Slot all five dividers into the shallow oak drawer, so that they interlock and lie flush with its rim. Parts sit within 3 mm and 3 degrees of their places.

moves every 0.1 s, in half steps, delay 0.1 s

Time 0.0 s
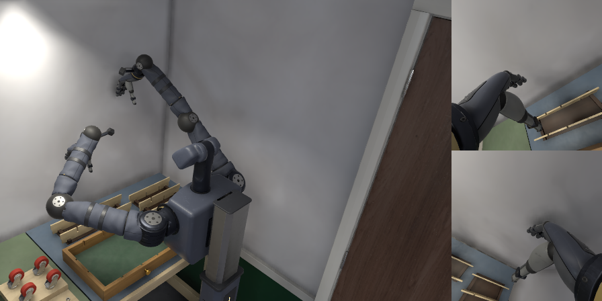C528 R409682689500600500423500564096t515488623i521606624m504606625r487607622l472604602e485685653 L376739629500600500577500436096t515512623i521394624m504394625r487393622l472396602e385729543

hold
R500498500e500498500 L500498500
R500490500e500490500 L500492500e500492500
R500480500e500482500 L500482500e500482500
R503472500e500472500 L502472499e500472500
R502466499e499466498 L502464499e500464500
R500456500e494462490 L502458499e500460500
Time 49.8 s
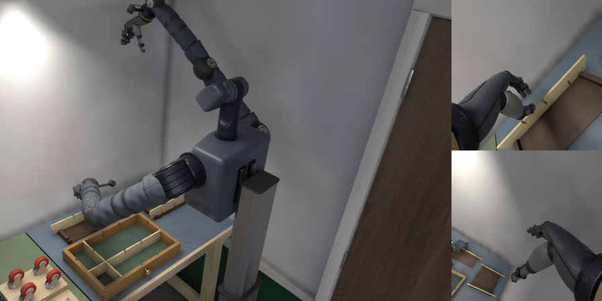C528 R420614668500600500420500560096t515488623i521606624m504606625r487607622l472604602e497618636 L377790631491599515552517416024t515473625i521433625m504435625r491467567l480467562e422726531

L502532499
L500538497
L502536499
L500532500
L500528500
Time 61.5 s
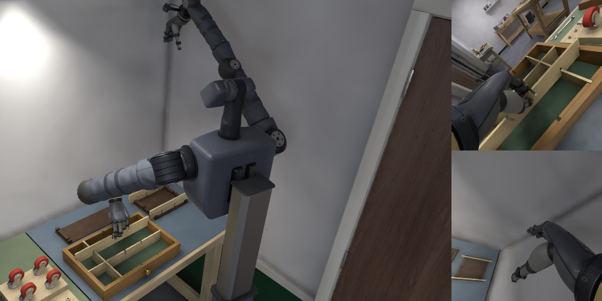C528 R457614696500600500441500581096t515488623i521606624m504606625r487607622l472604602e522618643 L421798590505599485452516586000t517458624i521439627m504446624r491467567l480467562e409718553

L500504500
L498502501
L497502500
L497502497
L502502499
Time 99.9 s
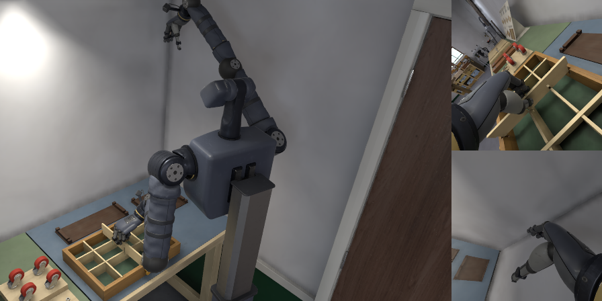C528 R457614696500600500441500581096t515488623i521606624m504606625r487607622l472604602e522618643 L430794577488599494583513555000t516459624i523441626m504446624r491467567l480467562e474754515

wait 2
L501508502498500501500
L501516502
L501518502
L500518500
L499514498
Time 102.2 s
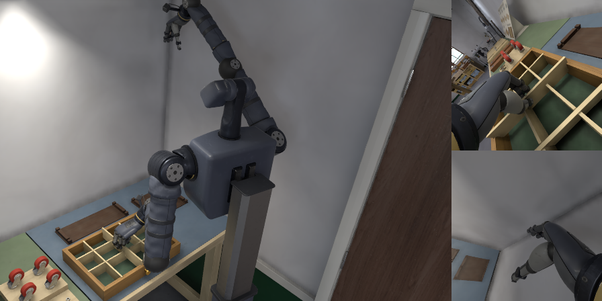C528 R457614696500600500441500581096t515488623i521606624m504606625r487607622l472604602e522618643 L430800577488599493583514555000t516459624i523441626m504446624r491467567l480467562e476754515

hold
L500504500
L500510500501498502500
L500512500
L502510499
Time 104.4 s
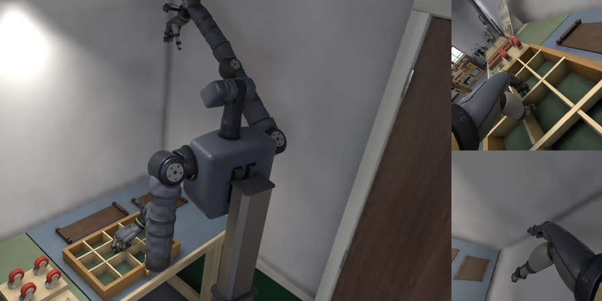C528 R458614696500600500441500581096t515488623i521606624m504606625r487607622l472604602e522618643 L430806577487599494582514555024t515473624i521433626m504435625r491467567l480467562e477754516

Li500500499
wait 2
L500488500
L500474500500502500500e490498495
L496456498500504500500e484498490
Re496502495 L490440498500510500500e497498490
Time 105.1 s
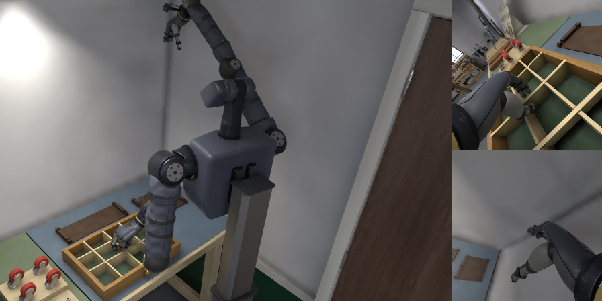C528 R458614696500600500441500581096t515488623i521606624m504606625r487607622l472604602e522618643 L430802577487599494583514554023t515472624i521433625m504435625r491467567l480467562e476754515

L475432495498522501500e502494480
L461428494498536501500e498490470
Re503500503 L447428493498546501500e471482454
L441432490497550503500e442470441
L444438493497548503500e432464442
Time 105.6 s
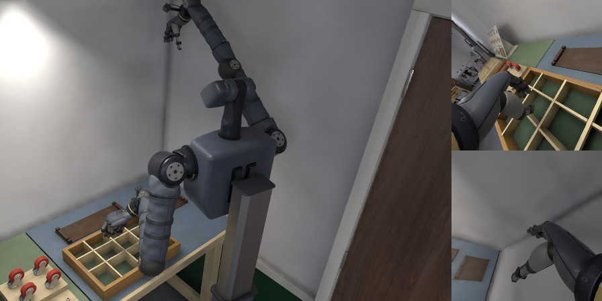C528 R458614696500600500441500581096t515488623i521606624m504606625r487607622l472604602e521618643 L420783576485599497595515528023t515472624i521433625m504435625r491467567l480467562e473751508

L454448495498540501500e439462447
Re497500497 L466460497500530503500e453468461
L479474497500520503500
L490486498
L497496500500502500500
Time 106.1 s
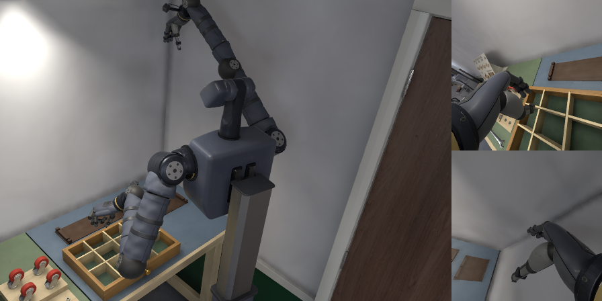C528 R457614696500600500441500581096t515488623i521606624m504606625r487607622l472604602e522618643 L410772575483599500598517498023t515472624i521433625m504435625r491467567l480467562e458743496

hold
L500500500
hold
hold
hold
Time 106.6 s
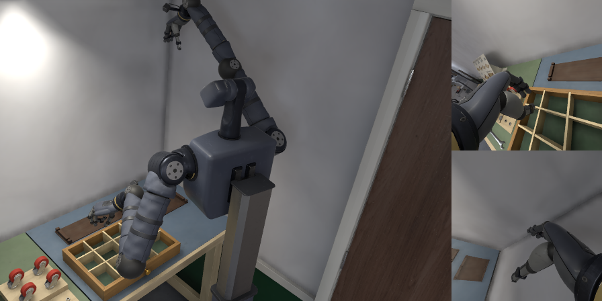C528 R457614696500600500441500581096t515488623i521606624m504606625r487607622l472604602e522618643 L410771575483599500599517498023t515472624i521433625m504435625r491467567l480467562e458742495

hold
hold
hold
hold
hold
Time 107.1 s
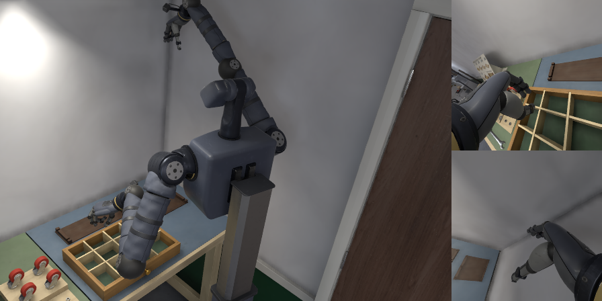C528 R458614696500600500441500581096t515488623i521606624m504606625r487607622l472604602e522618643 L410771575483599500599517498023t515472624i521433625m504435625r491467567l480467562e458742495

done
